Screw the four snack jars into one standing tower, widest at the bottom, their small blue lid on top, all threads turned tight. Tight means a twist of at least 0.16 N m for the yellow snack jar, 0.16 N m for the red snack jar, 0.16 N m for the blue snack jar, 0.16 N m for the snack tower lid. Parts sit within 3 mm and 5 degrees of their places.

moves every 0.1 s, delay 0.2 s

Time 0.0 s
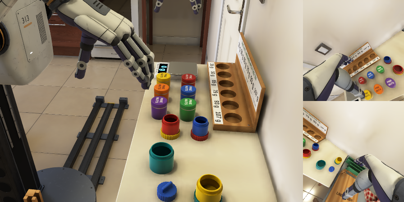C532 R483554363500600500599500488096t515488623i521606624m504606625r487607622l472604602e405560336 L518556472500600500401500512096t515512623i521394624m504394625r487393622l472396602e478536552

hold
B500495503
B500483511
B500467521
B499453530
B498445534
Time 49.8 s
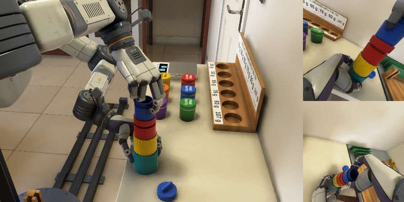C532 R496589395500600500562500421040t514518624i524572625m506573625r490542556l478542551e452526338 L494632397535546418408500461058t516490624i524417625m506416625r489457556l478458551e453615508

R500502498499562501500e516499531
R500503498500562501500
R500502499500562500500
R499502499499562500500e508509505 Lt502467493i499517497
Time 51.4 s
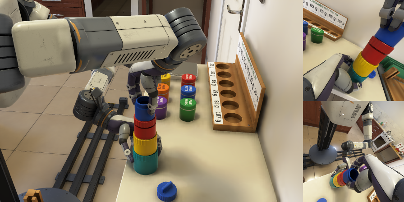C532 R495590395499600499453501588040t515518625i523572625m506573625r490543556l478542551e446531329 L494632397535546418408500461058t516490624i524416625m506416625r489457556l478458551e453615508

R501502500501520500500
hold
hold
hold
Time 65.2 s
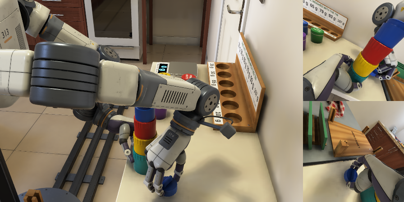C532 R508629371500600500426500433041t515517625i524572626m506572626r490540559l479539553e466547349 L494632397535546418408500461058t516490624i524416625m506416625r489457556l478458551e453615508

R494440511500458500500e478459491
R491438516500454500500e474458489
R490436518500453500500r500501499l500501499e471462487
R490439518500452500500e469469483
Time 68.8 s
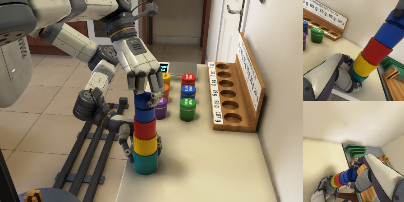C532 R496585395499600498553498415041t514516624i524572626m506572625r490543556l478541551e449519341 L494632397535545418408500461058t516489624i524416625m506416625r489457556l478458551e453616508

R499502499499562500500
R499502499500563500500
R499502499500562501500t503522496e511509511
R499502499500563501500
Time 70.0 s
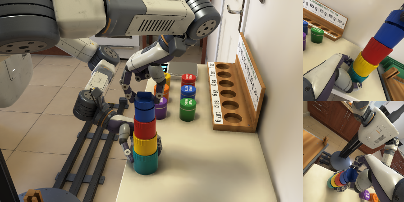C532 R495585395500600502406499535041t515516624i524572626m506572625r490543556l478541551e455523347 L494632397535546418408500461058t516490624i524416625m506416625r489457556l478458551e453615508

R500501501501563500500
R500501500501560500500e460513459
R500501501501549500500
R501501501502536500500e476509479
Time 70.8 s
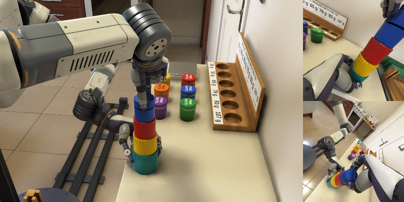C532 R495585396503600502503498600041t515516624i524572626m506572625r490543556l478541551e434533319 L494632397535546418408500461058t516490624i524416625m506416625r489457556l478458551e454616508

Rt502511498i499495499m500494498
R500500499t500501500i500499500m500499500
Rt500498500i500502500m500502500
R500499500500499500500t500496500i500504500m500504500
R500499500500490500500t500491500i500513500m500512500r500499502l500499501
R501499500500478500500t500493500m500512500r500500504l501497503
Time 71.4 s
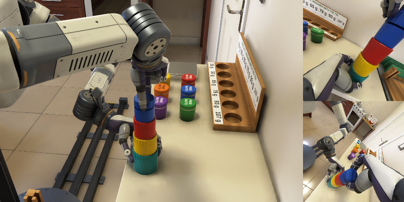C532 R495585395503600502504498600044t514515625i524573626m506573626r490543556l478541551e433533319 L494632397535546418408500461058t516490624i524416625m506416625r489457556l478458551e454616508

R501500500499461500500t501497500i500507500m500507500r500499505l501498505
R501500500499448501500t501501500r500499503
R500500500499441501500m500499500r500497504
R500500500499439501500r500498503l500501503e540499541
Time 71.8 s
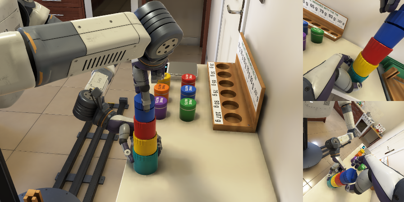C532 R495585395503600502477499597063t514508625i524585626m506585626r490543560l479539554e439534322 L494632397535546418408500461058t516490624i524416625m506416625r489457556l478458551e454616508

R500500500498439501500t500501500r500498503l500500504
R500499500498439500500r500500502l500500503
R500500500498438500500r500500502e523491539
R500500499498438500500e513477539
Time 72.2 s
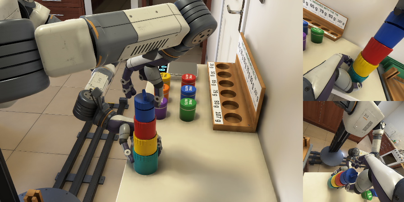C532 R495585395500600502414500551061t515509625i524584626m506584626r490540564l479540558e454534337 L494632397535546418408500461058t516490624i524416625m506416625r489457556l478458551e453616508

R500500499498439500500e505471535
R500499499499439500500e499471528
R501499500500439500500e493470521
R501499499500439500500e486466516
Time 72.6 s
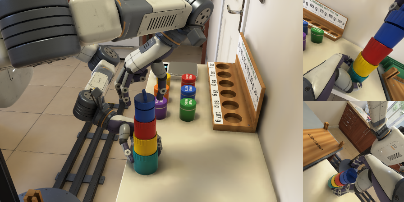C532 R495585395500600500402500480060t515509625i524584626m506584626r490540566l479539559e461528351 L494632397535546418408500461058t516490624i524416625m506416625r489457556l478458551e453616508

R500500499499439500500e484472506
R500500499499439500500
R501500500500439500500e484492479
R501500500501439500500
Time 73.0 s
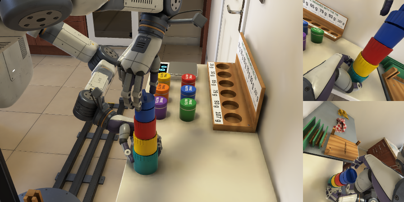C532 R495585395500600500457500409060t515509625i524584626m506584626r490540566l479539559e456516357 L494632397535545418408500461058t516490624i524416625m506416625r489457556l478458551e453616508

R500500500500439500500
R500500500500439500500
R501500500500440500500
R501500500500439500500
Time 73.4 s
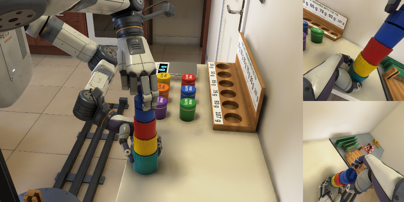C532 R495585395500600500539500408060t515509625i524584626m506584626r490540566l479539559e450515347 L494632397535546418408500461058t516490624i524416625m506416625r489457556l478458551e453615508

R500500500500439500500
R500500500500441500500
R500500500500452500500e472528464
R501500500501465499500
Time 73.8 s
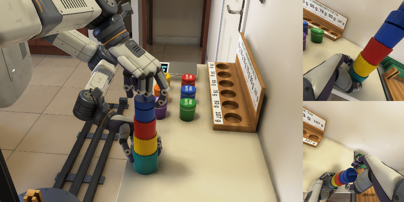C532 R495585395500600500590500457060t515509625i524584626m506584626r490540566l479539559e439524327 L494632397535546418408500461058t516490624i524416625m506416625r489457556l478458551e453615508

R501500500501482500500
R501500500501493500500
hold
hold
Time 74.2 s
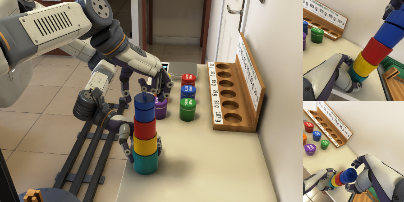C532 R495585395501600500599500517060t515509625i524584626m506584626r490540566l479539559e431533317 L494632397535546418408500461058t516490624i524416625m506416625r489457556l478458551e453615508

hold
R500503499t500505500i500496500m500495500
R501504499
R501504499i500496500m500495500
Rt500504500i500495500m500495500
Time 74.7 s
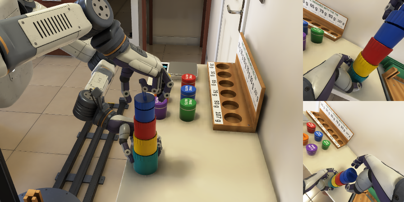C532 R495585395501600500598499518060t515510625i524584626m506584626r490540566l479539559e431534317 L494632397535546418408500461058t516490624i524416625m506416625r489457556l478458551e453615508

Rt500504500i500495500m500495500
Ri500494500m500494500
Rt500504500i500494500m500494500
Rt500499500i500494500m500498500
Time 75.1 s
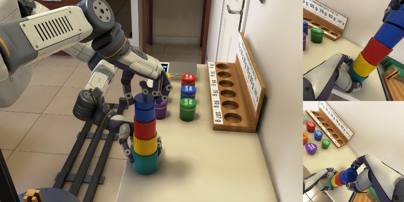C532 R495586395500600500598500518048t515515625i524578626m506577626r490540566l479539559e431534317 L494632397535546418408500461058t516490624i524416625m506416625r489457556l478458551e453615508

Rt500508499i499496499m500497499
Rt501518497i499493498m500493497r500500497l500500497
Rt502526494i499490497m500490496l501500497
R500500500500502500500r500500497
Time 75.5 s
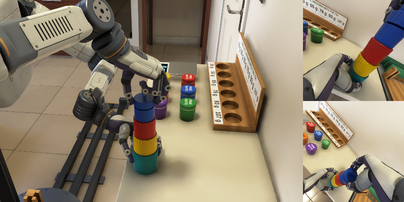C532 R495586395500600500598500518043t515516625i524574626m506573626r490540566l479539559e431534317 L494632397535546418408500461058t516490624i524416625m506416625r489457556l478458551e453615508

R500500500500510500500t502524495i499487498m500488497r500500497l501501498
R500500500500521500500r500500497l501500498
R500500500500536500500l500500498e519476524
R500500500500549500500r500500497l500500498
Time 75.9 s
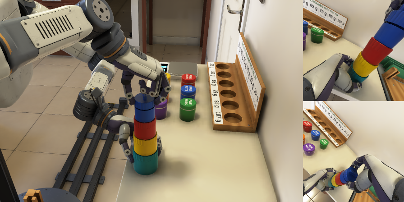C532 R495586395500600500600500509041t515518624i525574625m507573625r490540562l479540556e431534317 L494632397535546418408500461058t516490624i524416625m506416625r489457556l478458551e453615508

R499500500499557500500
R500500500499560500500i498488497r500501498l500501498e534472551
R500500500499560501500
R499500500500559501500e527484548
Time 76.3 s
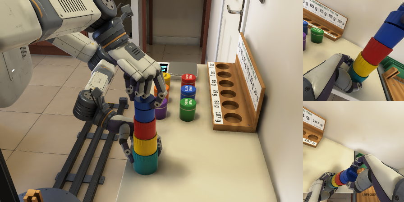C532 R495586394500600501590500456041t515518624i525573626m507573625r491540559l479540554e441524329 L494632397535546418408500461058t516490624i524416625m506416625r489457556l478458551e453615508

R499500500500559500500t503524494r499501499l500501499
R499500500499559500500e517487542
R500500500499559500500e513490537
R500500501500558500500t504525495r500501499l500501499
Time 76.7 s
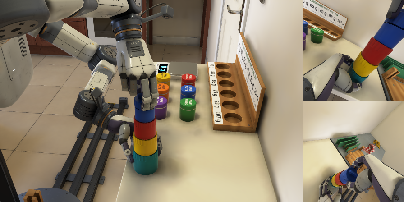C532 R495586394500600501521501402041t515517624i524573625m507573625r490541557l478541552e452517347 L494632397535546418408500461058t516490624i524416625m506416625r489457556l478458551e453615508

R500500501500559500500
R500500500500558500500e509507510
R500500500500559500500t503525494r500502499
R500500500500558500500
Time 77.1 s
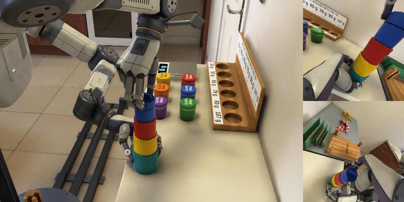C532 R495586395500600500445500417041t515517624i524573625m507572625r490542556l478542551e457516358 L494632397535546418408500461058t516490624i524416625m506416625r489457556l478458551e453615508

R500500500500559500500
R500500499500558500500
R500500499501559500500e493515466
R500500499501558500500e488522455
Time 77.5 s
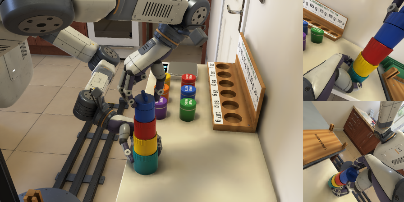C532 R495586395500600499404500470041t515517624i524573625m507572625r490543556l478542551e458519357 L494632397535546418408500461058t516490624i524416625m506416625r489457556l478458551e453616508

R501500499501558500500e483526449
R501500499500559500500e476520451
R500500499500558499500e469517452
R500500500500557499500
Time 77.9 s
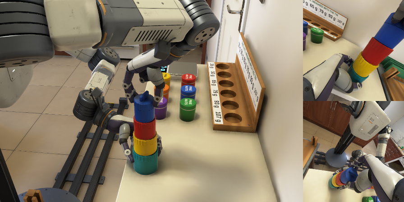C532 R495586395500600499417500556041t515517624i524573625m507573625r490543556l478542551e454526342 L494632397535546418408500461058t516490624i524417625m506416625r489457556l478458551e453615508

R500500500501547499500e468508466
R500500500501535499500t508524494m499488496e476509474
R500500500501519499500
Rt512524495
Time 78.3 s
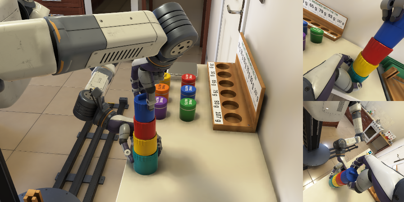C532 R495587395499600499471500596040t510518624i525573625m507574626r490543556l478542551e443531327 L494632397535546418408500461058t516489624i524416625m506416625r489457556l478458551e454615509

hold
hold
R500499500t506513498i498494499m499493498
R500498500t499500500i499500500m500500501
Rt499498500i500502500m500502500
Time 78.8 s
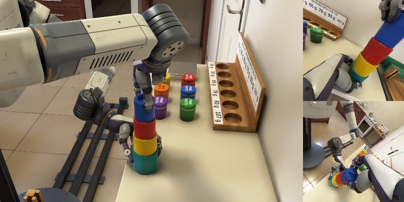C532 R495587395500600500482500598040t512518624i525573625m507573625r490543556l478542551e439533323 L494632397534545418408500462058t516489624i524416625m506416625r489457556l478458551e453615509

R500497500t500496500i500504500m500504500
R500493500500498500500t502491500i500511500m500510499r500499502l500499501
R500486500500495500500t503485500i499517500m500517500r500496504l501498505
R500474500500490500500t503489500i499513500m500513500r500499505l500499503
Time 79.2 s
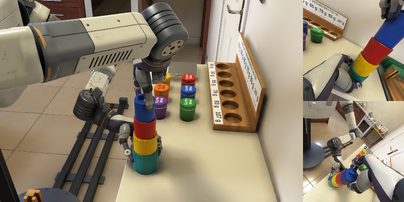C532 R495586395500600500482500598047t511514624i525576625m506577626r490543556l478542551e439532323 L494632397535546418408500461058t516490624i524416625m506416625r489457556l478458551e453615509

R497465500500484500500t503494500r500499503l501498505
R485464499500474500500t502499500r500501505l500500503
R472471498500465500500
R464479497499461500500l500500502
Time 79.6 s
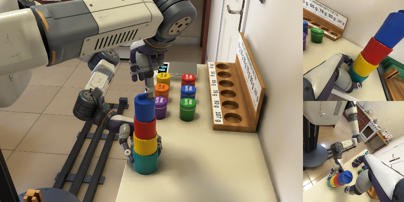C532 R494575395500600500466500594074t514502624i524591626m506591626r490541561l478540556e441530325 L494632397535546418408500461058t516490624i524416625m506416625r489457556l478458551e453615508

R464485497499463500500r500500502
R472490498500472501500
R482494498500481501500r500499501l500500501
R492498499r500499501
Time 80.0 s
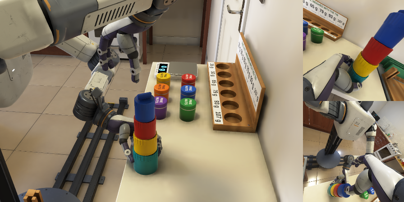C532 R481567394501600500425501566074t515502624i524591626m506591626r490541565l478540558e442528328 L494632397535546418408500461058t516489624i524416625m506416625r489457556l478458551e453615508

Rl501499501
hold
hold
Lt501483498i499509499m500508499
L500500500t500501500i500501500m500501500
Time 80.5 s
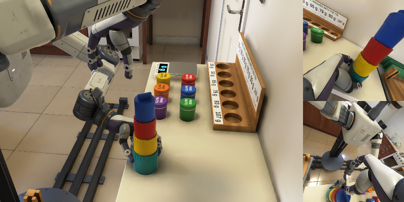C532 R478566394500600500418500557074t515502624i524591626m506591626r490540566l479539559e443527328 L494632397535546418408500461058t516489624i524416625m506416625r489457556l478458551e453615508

Lt500502500i500498500m500498500
R500500500500499500500 Lt500504500i500496500m500496500
Lt500510500i500489500m500489500r500501502l500501501
L499500501t499519499i500482500m500481500r501504503l501502505
L497499506t499513500i499489500m500488500r500501505l500501503
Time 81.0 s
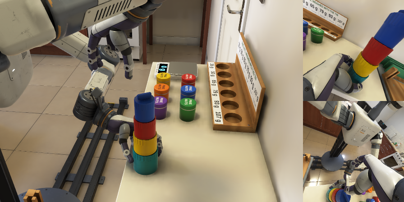C532 R478566394500600500418500557074t515502624i524591626m506591626r490540566l479539559e443527328 L494632397535546418408500461065t516493624i524413625m506413625r489457556l478458551e453615508

L495497512r500501503l501501506
L492492521t500499500r500499505l501501504
L488488528t500498500i500498499r500501505e498496527
Re498497501 L486483532r500501505l500500502e498493530
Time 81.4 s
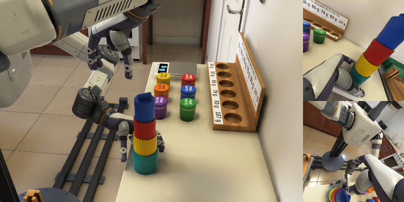C532 R478566394500600500418500557074t515502624i524591626m506591626r490540566l479539559e443527328 L493631400535545418408500461092t515508624i523403627m506399626r490459561l478460556e453616511

L487480531r500500502l500500501e498491529
L490481525r500500501e498491523
L493488516
L496494508
